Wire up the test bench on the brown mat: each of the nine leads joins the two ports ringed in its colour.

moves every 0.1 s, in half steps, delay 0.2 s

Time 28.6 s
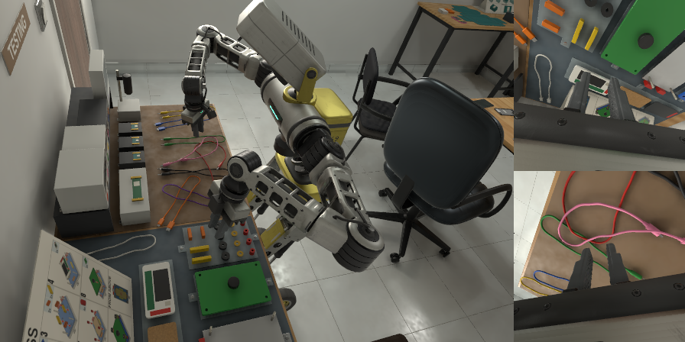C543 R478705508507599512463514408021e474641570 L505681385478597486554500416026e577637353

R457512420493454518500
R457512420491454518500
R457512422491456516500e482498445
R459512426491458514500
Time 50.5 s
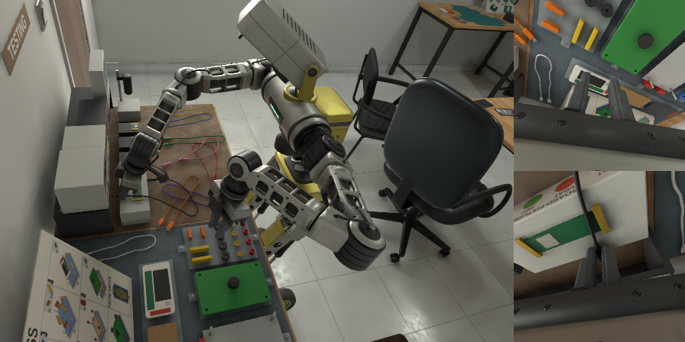C543 R432709430464593495513500401009e471647501 L505681385478597486554500416026e577636353

R518444499500484498500
R508438496500482498500
R498444494500484500500
R488464490500490500500
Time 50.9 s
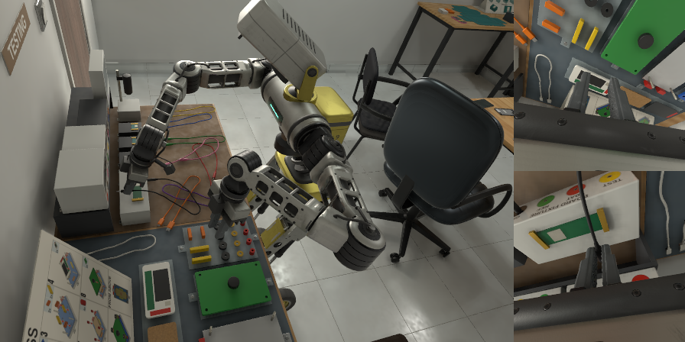C543 R436701430465593491523500403009e469643505 L505681385478597486554500416026e577636353

R480484493
R484498495
hold
hold
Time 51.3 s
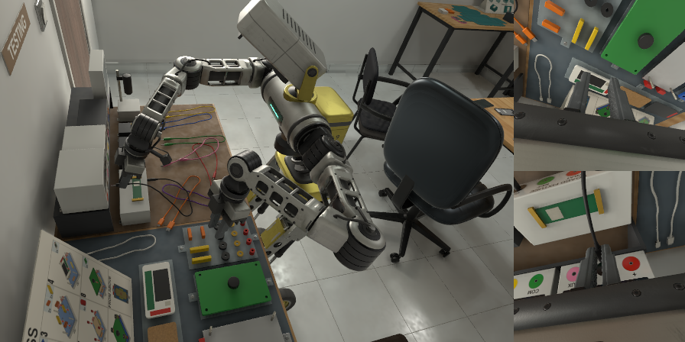C543 R433694428465593489529500404009e470639504 L505681385478597486554500416026e577636353

hold
R498500500
R494498500
R490498498502500500500
R490500496
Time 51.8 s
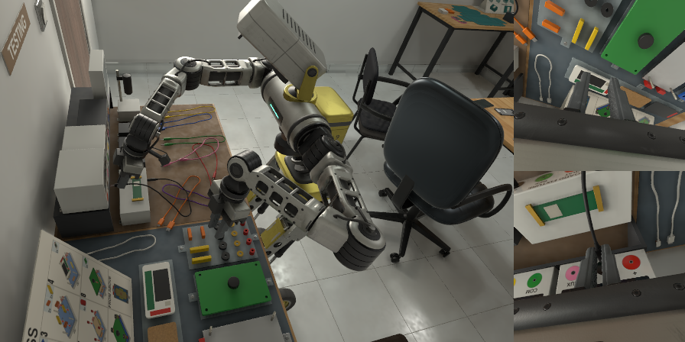C543 R433694428465593489529500404009e470639504 L505681385478597486554500416026e577636353

R490500496
R488500496
R484502495
R484502495
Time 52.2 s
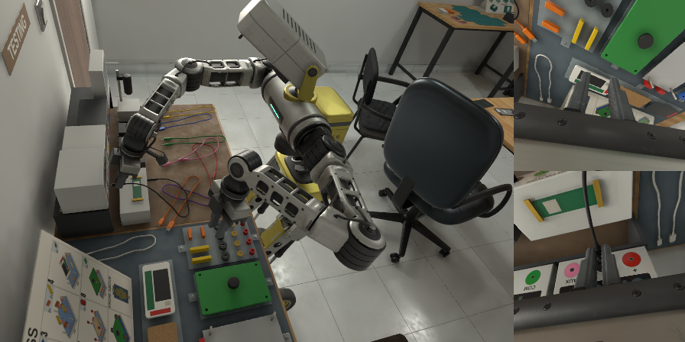C543 R431694428465593490528501404009e471639502 L505681385478597486554500416026e577636353

R484502495
R482504495
R480504495
R476504493
